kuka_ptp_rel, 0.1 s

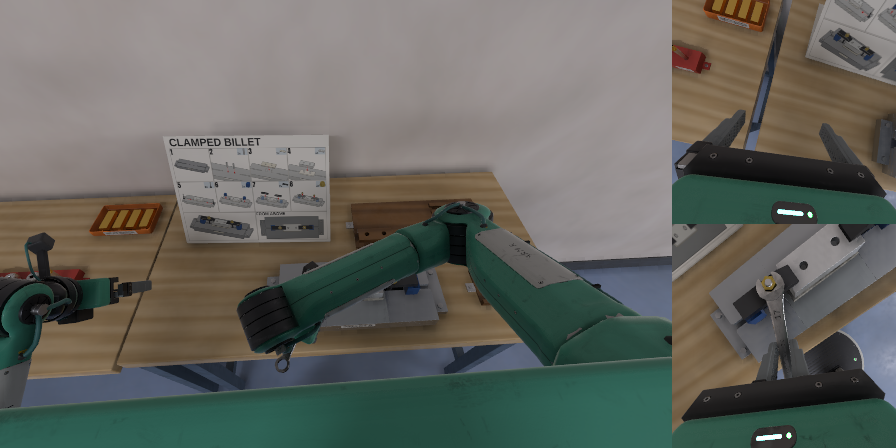R joints 61 4 -99 119 -135 111 139, 342 51 949, 32 -15 -94, -45 -90 -1, 18. L joints -19 34 23 137 -143 91 13, 410 430 1003, 51 3 -86, 6 -100 0, 110. Torso joints 759. Base. Head -4 52. Camera 129 -4 1543, 61 -4 -79, -7 -100 0

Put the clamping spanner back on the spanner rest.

R: PTP_REL {A1 0.30, A2 -0.51, A3 0.02, A4 -0.70, A5 0.80, A6 0.10, A7 1.65}
R: GRIP(0.4)
L: PTP_REL {A1 0.03, A2 0.02, A3 0.02, A4 0.02, A5 0.04, A6 0.05, A7 0.02}
